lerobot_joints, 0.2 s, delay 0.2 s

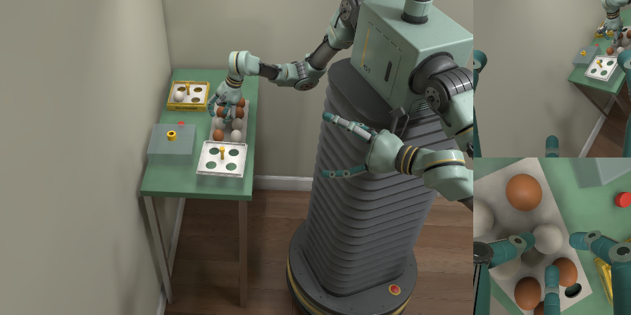R joints 9 24 6 112 68 -131 127, 445 -383 79, 29 -10 -95, 20 -97 16, 43, tips 0 -29 147, 26 15 146, -25 14 147. L joints -6 64 36 136 -79 63 -138, 366 249 483, 51 -83 -21, -86 -48 -17, 142, tips 0 82 147, 71 -41 147, -71 -41 147. Torso joints 482. Base. Camera 836 913 1217, -23 -67 -71, -94 34 -1
{"right_j1.pos": 9.0, "right_j2.pos": 24.2, "right_j3.pos": 5.5, "right_j4.pos": 112.0, "right_j5.pos": 67.8, "right_j6.pos": -131.5, "right_j7.pos": 127.1, "right_grip.pos": 30, "right_thumb_x.pos": 0.0, "right_thumb_y.pos": -29.3, "right_thumb_z.pos": 146.7, "right_index_x.pos": 25.5, "right_index_y.pos": 15.1, "right_index_z.pos": 146.4, "right_middle_x.pos": -25.3, "right_middle_y.pos": 14.5, "right_middle_z.pos": 147.1, "left_j1.pos": -6.2, "left_j2.pos": 64.5, "left_j3.pos": 35.6, "left_j4.pos": 136.2, "left_j5.pos": -79.5, "left_j6.pos": 62.8, "left_j7.pos": -137.9, "left_grip.pos": 100, "left_thumb_x.pos": 0.0, "left_thumb_y.pos": 82.0, "left_thumb_z.pos": 146.6, "left_index_x.pos": 71.1, "left_index_y.pos": -41.0, "left_index_z.pos": 146.5, "left_middle_x.pos": -71.1, "left_middle_y.pos": -41.0, "left_middle_z.pos": 146.5, "t1.pos": 482.3, "forward.pos": 0.0, "left.pos": 0.0, "turn_left.pos": 0.0}

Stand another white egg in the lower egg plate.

{"right_j1.pos": 7.1, "right_j2.pos": 23.8, "right_j3.pos": 4.5, "right_j4.pos": 107.8, "right_j5.pos": 60.9, "right_j6.pos": -121.2, "right_j7.pos": 120.5, "right_grip.pos": 30, "right_thumb_x.pos": 0.0, "right_thumb_y.pos": -28.8, "right_thumb_z.pos": 146.6, "right_index_x.pos": 25.6, "right_index_y.pos": 15.1, "right_index_z.pos": 146.3, "right_middle_x.pos": -25.4, "right_middle_y.pos": 13.8, "right_middle_z.pos": 147.1, "left_j1.pos": -6.1, "left_j2.pos": 64.5, "left_j3.pos": 35.6, "left_j4.pos": 136.2, "left_j5.pos": -79.5, "left_j6.pos": 62.8, "left_j7.pos": -137.9, "left_grip.pos": 100, "left_thumb_x.pos": 0.0, "left_thumb_y.pos": 82.0, "left_thumb_z.pos": 146.6, "left_index_x.pos": 71.1, "left_index_y.pos": -41.0, "left_index_z.pos": 146.5, "left_middle_x.pos": -71.1, "left_middle_y.pos": -41.0, "left_middle_z.pos": 146.5, "t1.pos": 482.3, "forward.pos": -0.1, "left.pos": -0.1, "turn_left.pos": 0.0}
